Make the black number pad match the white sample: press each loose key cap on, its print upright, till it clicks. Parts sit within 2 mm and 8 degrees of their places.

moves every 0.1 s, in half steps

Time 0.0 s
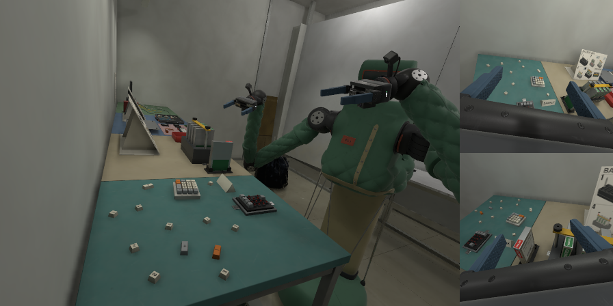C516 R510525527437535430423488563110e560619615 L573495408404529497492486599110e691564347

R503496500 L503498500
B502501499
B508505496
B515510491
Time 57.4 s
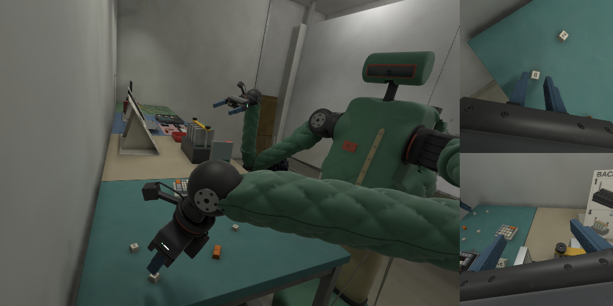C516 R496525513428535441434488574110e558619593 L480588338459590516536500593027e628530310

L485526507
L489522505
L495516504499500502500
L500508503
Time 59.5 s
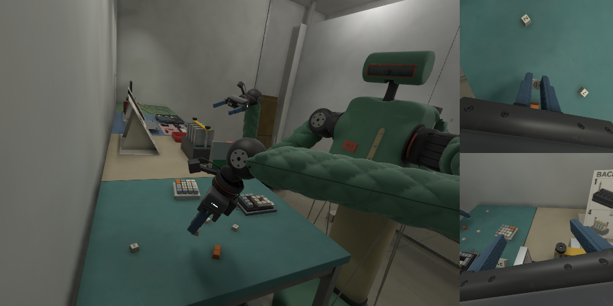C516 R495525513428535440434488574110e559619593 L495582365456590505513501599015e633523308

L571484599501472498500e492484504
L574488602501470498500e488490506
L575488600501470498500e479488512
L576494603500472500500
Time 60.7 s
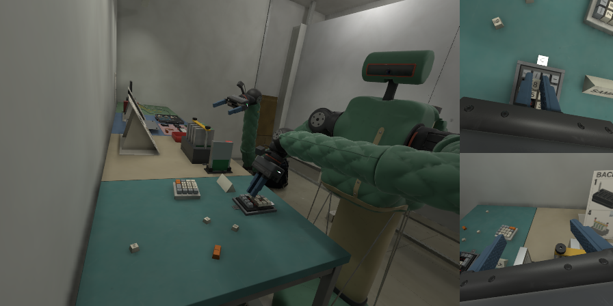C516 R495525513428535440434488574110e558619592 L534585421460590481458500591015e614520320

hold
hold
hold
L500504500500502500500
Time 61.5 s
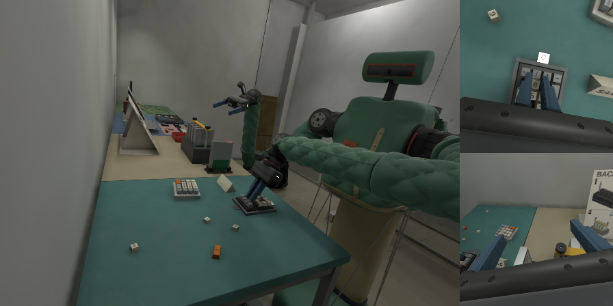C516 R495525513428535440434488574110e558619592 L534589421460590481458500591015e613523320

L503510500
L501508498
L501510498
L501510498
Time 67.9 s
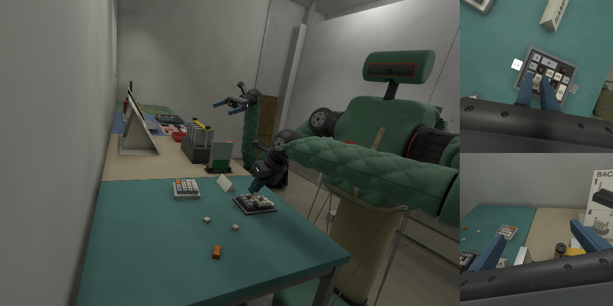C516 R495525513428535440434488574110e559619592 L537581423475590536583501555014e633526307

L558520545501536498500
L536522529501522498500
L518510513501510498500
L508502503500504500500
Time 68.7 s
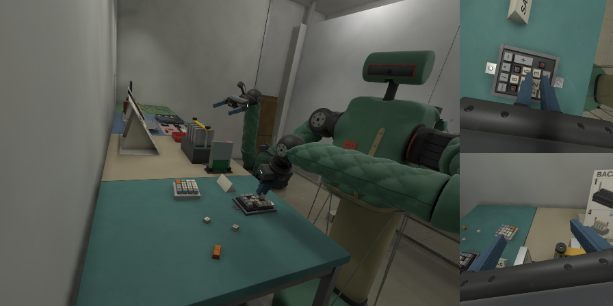C516 R495525513428535440434488574110e559619592 L544585428481590540591500542014e633529308

L504514501500502500500
L504514501
L503510500
L503506500
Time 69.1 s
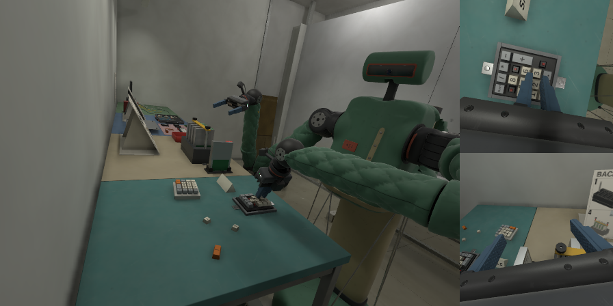C516 R495525513428535440434488574110e559619592 L544588428482590540591500541014e632530308

L503502500500500500510
L503500500500500500507
hold
hold
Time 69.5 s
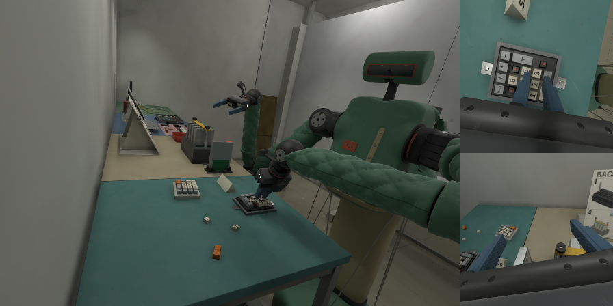C516 R495525513428535440434488574110e559619592 L544589428482590540591500541021e632531308

hold
L503492500
L504488498500500500479
hold
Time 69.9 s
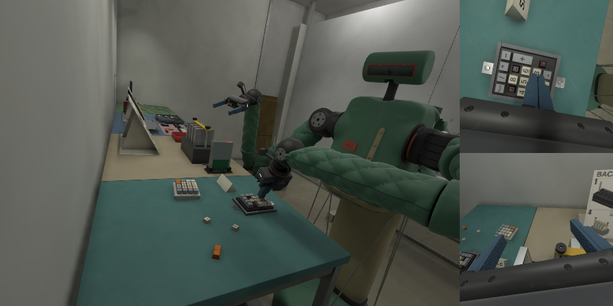C516 R495525513428535440434488574110e559619592 L544588428482590540591500541000e633530308

hold
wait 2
L502502501
L502508501
L503510500
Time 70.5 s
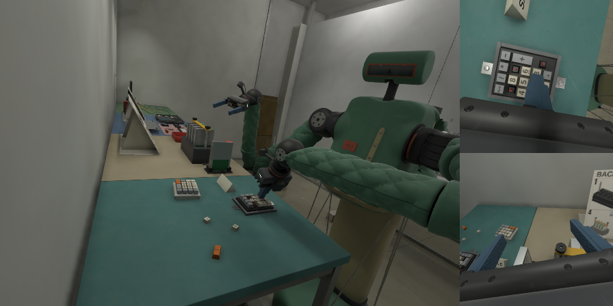C516 R495525513428535440434488574110e559619592 L544589428482590540591500541000e632531308

L503510500
hold
L502510501
hold
hold
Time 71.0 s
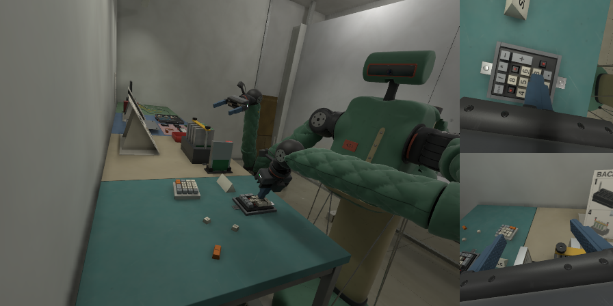C516 R496525513428535440434488574110e559619592 L544589428482590540591500541000e633531308

L495488486500494500500
L488468466500486500526e512480494
L474458434498472499500e530472483
Re501500498 L461462404498458499500e539474481
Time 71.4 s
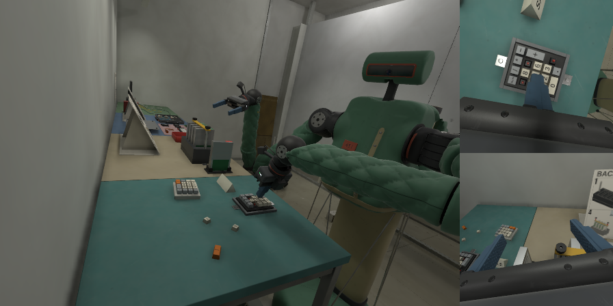C516 R495525513428535440434488574110e559619592 L541584420478590537586500552001e637528306

L453476388497452500500e539480481
L449494383497450498500e535494483
L449504393498454499500e522498491
L453516408498460499500
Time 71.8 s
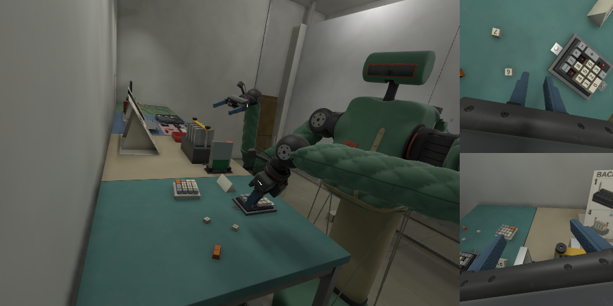C516 R495525513428535441434488574110e558619592 L529582396468591526562499579026e645524302

L463522438497472500500
L476522465497482500500
L489514487
L498504496
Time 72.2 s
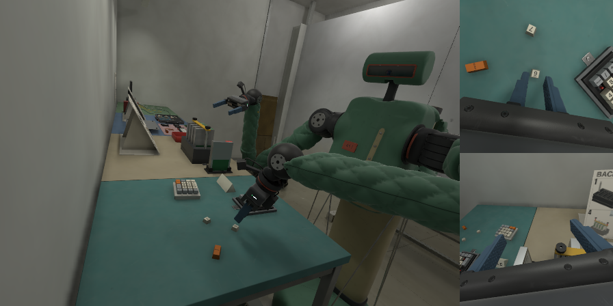C516 R495525513428535440434488574110e558619592 L523587387465591520549500587026e645526302

hold
hold
L496510505
L488522509
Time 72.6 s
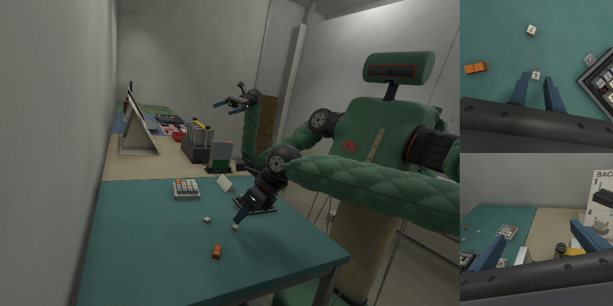C516 R496525513428535440434488574110e558619592 L522589387464591520549500587026e644527302

L487524511
L490522507
L495516504
L500510500
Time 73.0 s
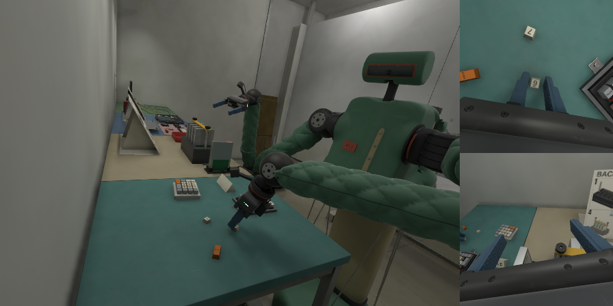C516 R495525513428535440434488574110e558619592 L520594389465591520549500587026e641530304

L503504500
L503502500500500500485
hold
hold
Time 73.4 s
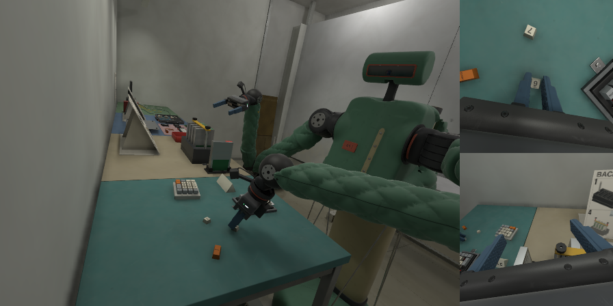C516 R495525513428535440434488574110e558619592 L520595389465591520549500587014e641530304

hold
L503494502500498500500
L507476510500492500500
L511456523502482501500e485480507
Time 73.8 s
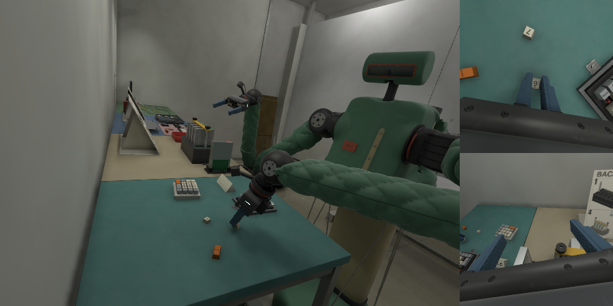C516 R495525513428535440434488574110e558619592 L520592390464591518545500589014e640529304

L517448545502468501500e475470511
L523454564500454500500e459478519
L527466575498446499500e441486529
L527474575500444500500e432488535
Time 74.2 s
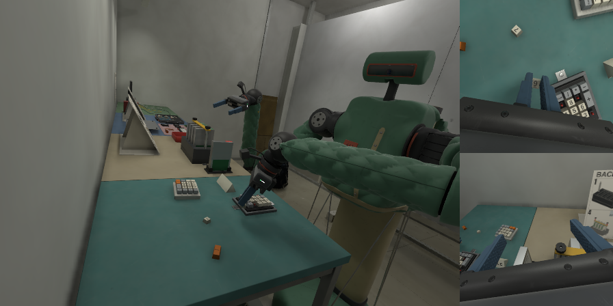C516 R495525513428535441434488574110e559619592 L525583405460591504511500599014e633523308

L528484573500444500500e428496541
L531490573500444500500e423500548
L529500566500448500500e424506549
L525504558500456500500e432508549
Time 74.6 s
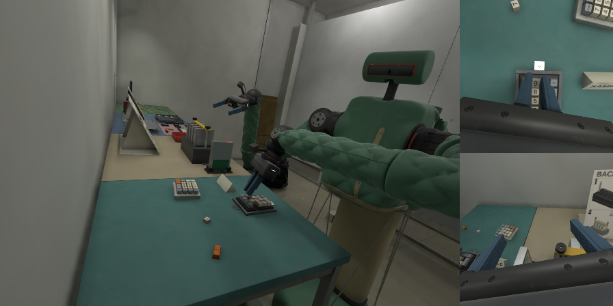C516 R495525513428535440434488574110e559619592 L531582420461591488471500596014e617522317

L518512543500468500500
L514516528500478500500
L509510512
L505502504500498500500
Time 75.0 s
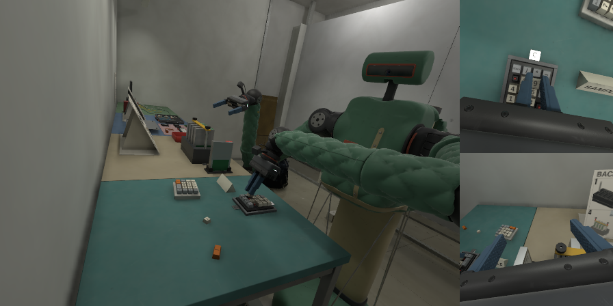C516 R495525513428535440434488574110e558619592 L533585425463591483458500591014e610525323

hold
hold
L502504501
L502512501500502500500
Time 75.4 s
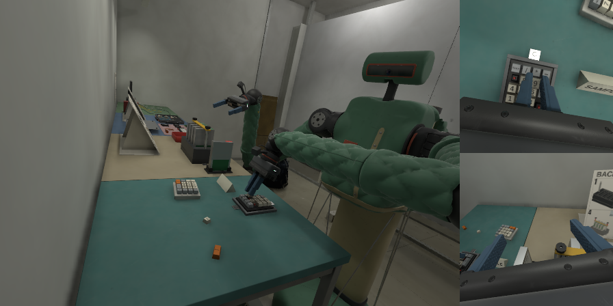C516 R495525513428535440434488574110e558619592 L533586426463591483458500591014e609525323

L503514500
L501512498
L503508500
L503502500502500501510
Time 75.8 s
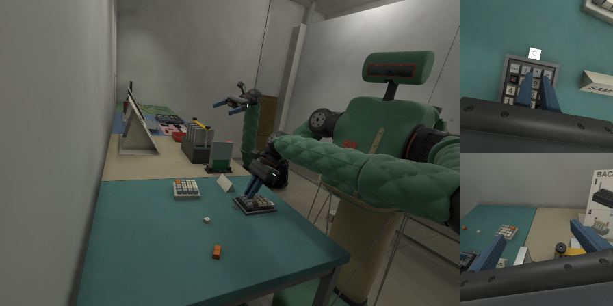C516 R495525513428535440434488574110e558619592 L532589426463591483459500591014e609527323

L503498500502500501506
L503498500500500500500
hold
hold
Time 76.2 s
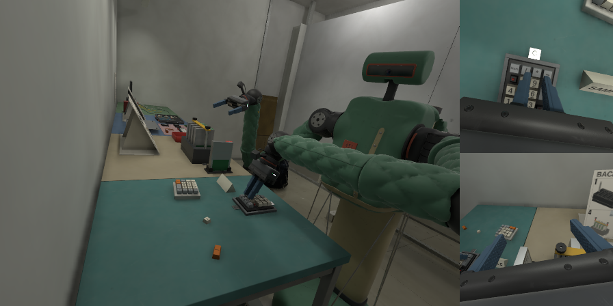C516 R495525513428535440434488574110e558619592 L532589426463591483459500591020e609527323

L503492500
L503488500500500500480
hold
hold
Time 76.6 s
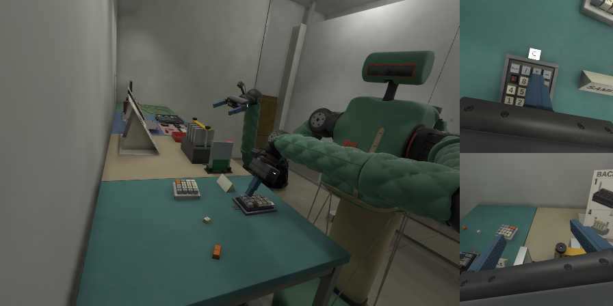C516 R495525513428535440434488574110e558619592 L532588426463591483459500591000e609527323

hold
L501498498
L501502498
L503506500
L503510500
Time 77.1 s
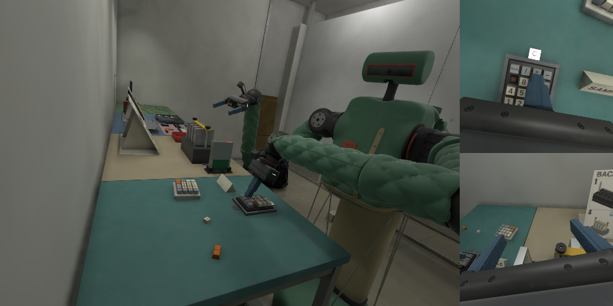C516 R495525513428535440434488574110e558619592 L532589425463591483459500591000e610527323

L501510498
L501512498
hold
hold
L491488488500496500500e498494503
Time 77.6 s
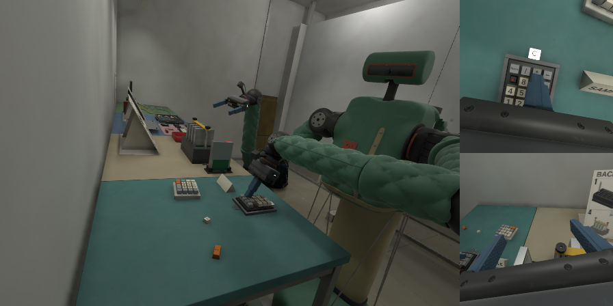C516 R496525513428535440434488574110e559619592 L532589426463591483459500591000e610528323

Re501502498 L476468475500490500526e500480500
L452458450500478500500e500474497
L437464431500470500500
L423474419499466502500
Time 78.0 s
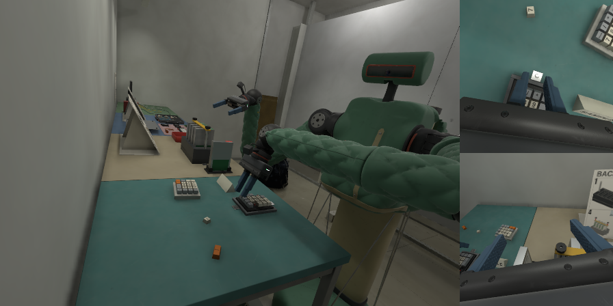C516 R495525513428535440434488574110e558619592 L522582415466591478446500584026e610523323

L421494415499464502500
L426508421499466502500
L437516431499472502500e486514512
Re507502498 L453522448499482502500e486512512
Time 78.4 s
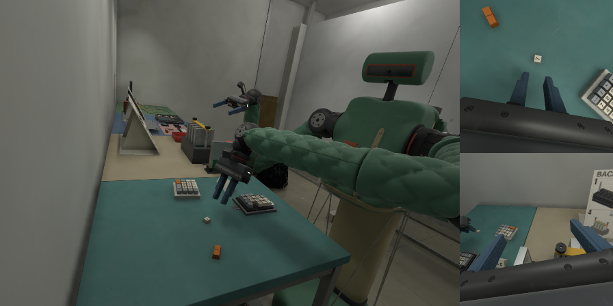C516 R495525513428535441434488574110e559619592 L505584398472591470427500568026e608524324

L474520468499490502500
L487514483
L496498495
hold
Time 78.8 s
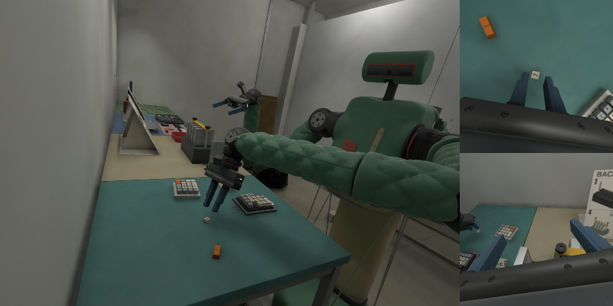C516 R495525513428535440434488574110e558619592 L501587394474591468424500564026e608526325

L504498501
L503500500
L498510493
L491520488
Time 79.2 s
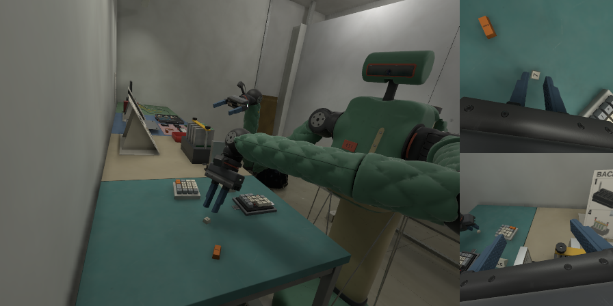C516 R495525513428535440434488574110e559619592 L501588393473591468424500565026e608526325

L489524487
L494522488
L499514492
L500510497
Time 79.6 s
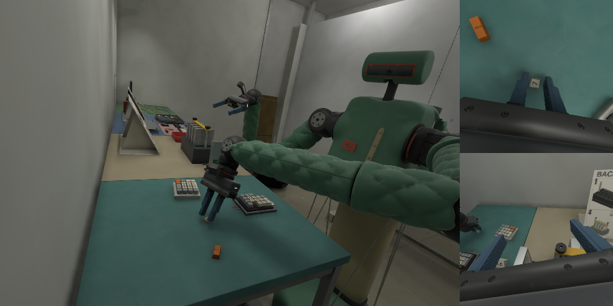C516 R495525513428535440434488574110e558619592 L499593391474591468424500565026e608529325

hold
L503502500502502501485
hold
L503498500500500500500
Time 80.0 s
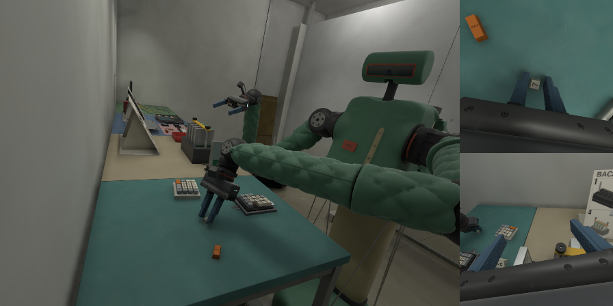C516 R495525513428535440434488574110e559619592 L499595391473591469424500565016e608530324

hold
L504494501500502500500
L511478505500512500500
L517460510500524500500
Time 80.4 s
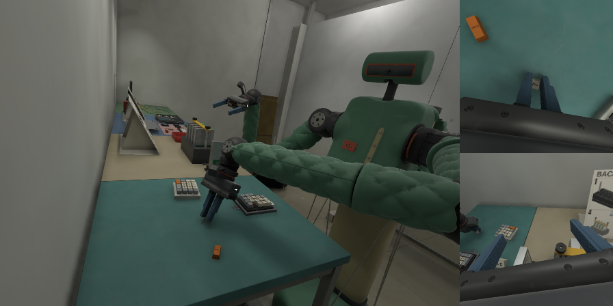C516 R495525513428535440434488574110e558619592 L499593391472591470427500568014e609529324

L527458517499538502500
L535466526500552500500e532484474
L540472530500560500500e535488473
L540476530502562501500e539490471
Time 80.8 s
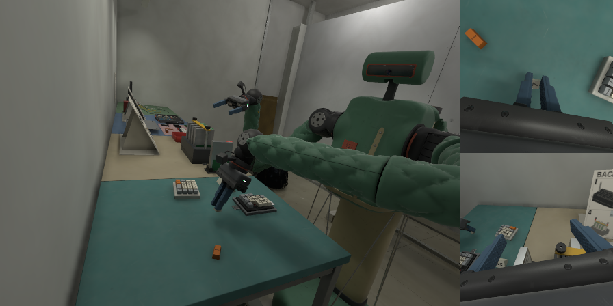C516 R496525513428535440434488574110e559619592 L506586397463591481456501590014e616524318

L542482531503560500500
L542484531501560498500
L542486531500560500500
L542490531500560500500
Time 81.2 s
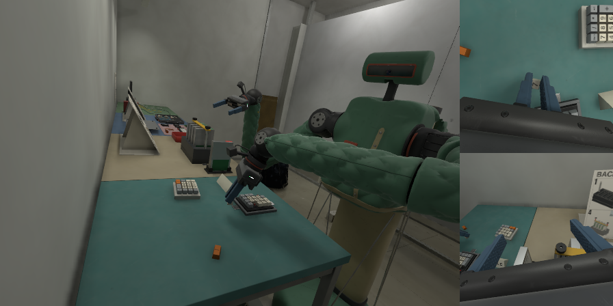C516 R495525513428535440434488574110e558619592 L515582404458591500501500600014e624523312

L542492531501560498500e525502483
L545492530501562498500e522502487
L545494530502560501500e521506488
L545498530502560501500
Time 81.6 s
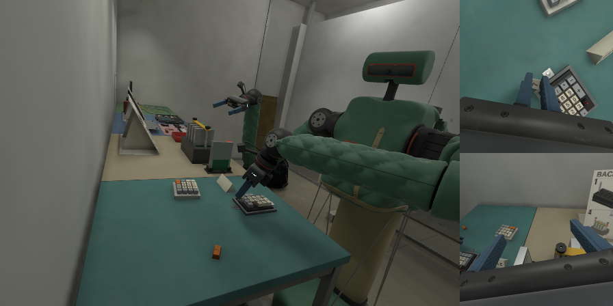C516 R495525513428535440434488574110e559619592 L524581411463591519545500589014e631523309

L546498529500562500500
L547500530500560500500
L543504526501554498500
L538506523501550498500
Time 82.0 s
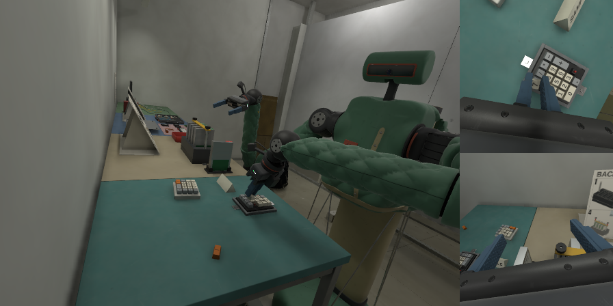C516 R495525513428535440434488574110e559619592 L533582417474591533579500561014e634525307

L530512517500540500500
L522516511500526500500
L511508505500512500500
L506500502
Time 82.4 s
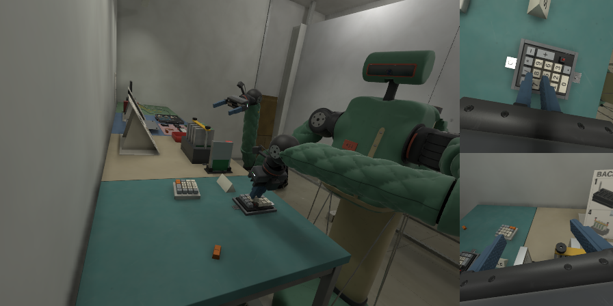C516 R495525513428535440434488574110e559619592 L537585420482591538590500543014e634528307

hold
hold
L501506498
L502514497e495506504
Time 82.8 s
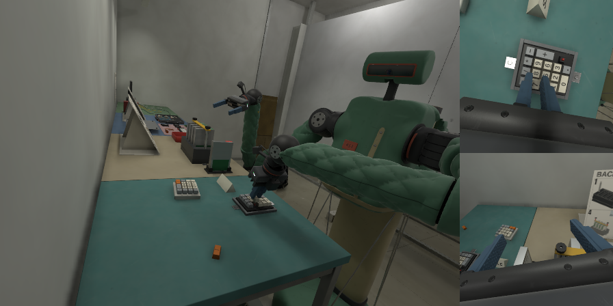C516 R495525513428535440434488574110e559619592 L538586420482591538590500543014e634529307

L504514498
L503510500
L503506500
L503502500500500500510
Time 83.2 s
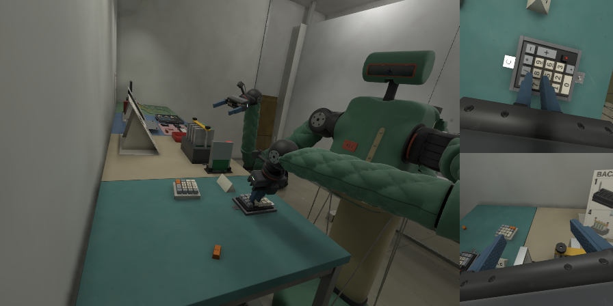C516 R495525513428535440434488574110e559619592 L538589420482591538590500543014e634529307

L503500500500500500506
L503498500
hold
hold
